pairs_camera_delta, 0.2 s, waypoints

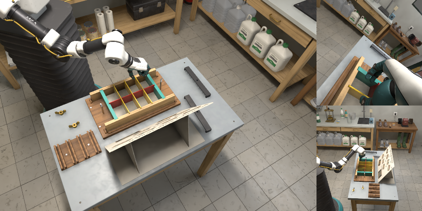R -96 -147 1118, -4 56 83, 87 -38 30, 39, tips 14 20 124, 23 74 126, 7 74 125, -10 40 66, -21 39 59. Base. Camera 970, 4 -56 -83

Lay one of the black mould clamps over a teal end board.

position x=-3 y=-1 z=-1 thumb thumb_x=+0 thumb_y=-1 thumb_z=+0 index index_x=+0 index_y=+0 index_z=+0 ring ring_x=+0 ring_y=+0 ring_z=+0 little little_x=+0 little_y=+0 little_z=+0 | base forward=+10 left=+7 turn_left=+0.0
